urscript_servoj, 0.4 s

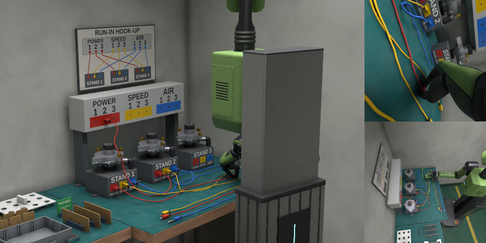R joints -5 23 102 -53 -17, 485 -354 14, 16 -54 -83, 96 29 0, 0, tips 15 36 123, 16 59 124, 6 43 72, -10 40 64. Torso joints 714. Base. Camera -1223 1184 733, 78 -58 -21, -60 -80 -1
servoj([-0.0852, 0.4020, 1.7760, -0.9192, -0.2965])
rq_move(255)
set_thumb([0.015, 0.036, 0.123])
set_index([0.016, 0.059, 0.124])
set_middle([0.006, 0.043, 0.072])
set_ring([-0.010, 0.040, 0.064])
set_torso([0.714])
set_base([0.000, 0.000, 0.0000])

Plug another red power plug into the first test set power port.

servoj([-0.0862, 0.4060, 1.8096, -0.9489, -0.2942])
set_thumb([0.017, 0.047, 0.120])
set_index([0.018, 0.048, 0.121])
set_middle([0.007, 0.043, 0.068])
set_ring([-0.010, 0.040, 0.060])
set_base([0.000, 0.000, 0.0005])
